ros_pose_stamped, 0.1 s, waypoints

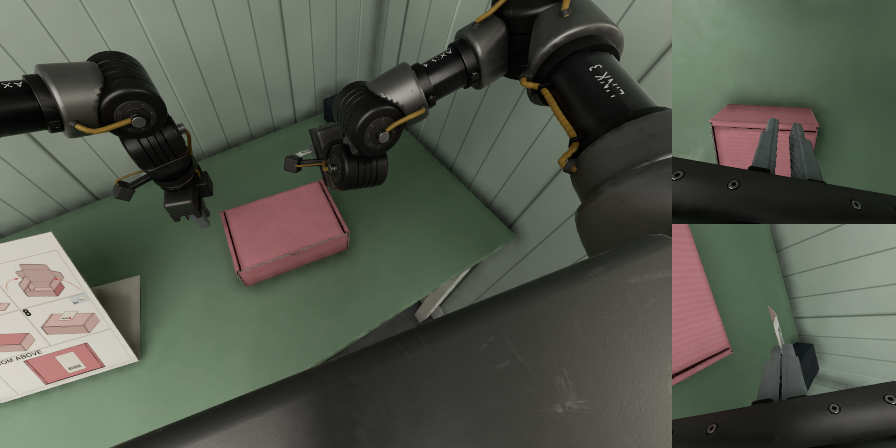R 590 -153 197, 82 9 -57, 57 6 82, 0. L 541 106 146, 0 0 -100, 99 -14 0, 14. Base. Head -20 58. Camera 116 -23 686, 50 -19 -85, -35 -94 0
right_pose: {position: {x: 0.5902, y: -0.1534, z: 0.1974}, orientation: {x: 0.592, y: 0.660, z: 0.344, w: 0.309}}
right_gripper: {position: 0.0000}
left_pose: {position: {x: 0.5406, y: 0.1057, z: 0.1461}, orientation: {x: -0.754, y: -0.657, z: 0.001, w: 0.001}}
left_gripper: {position: 0.0140}
base: {forward: 0.0000, left: 0.0000, turn_left: 0.000}
head: {pan: -0.354, tilt: 1.011}

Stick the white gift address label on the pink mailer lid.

right_pose: {position: {x: 0.6032, y: -0.1437, z: 0.1981}, orientation: {x: 0.595, y: 0.657, z: 0.343, w: 0.311}}
left_pose: {position: {x: 0.5488, y: 0.1147, z: 0.1465}, orientation: {x: -0.758, y: -0.653, z: 0.001, w: 0.001}}
base: {forward: -0.0090, left: 0.0001, turn_left: -0.032}
head: {pan: -0.352, tilt: 1.011}
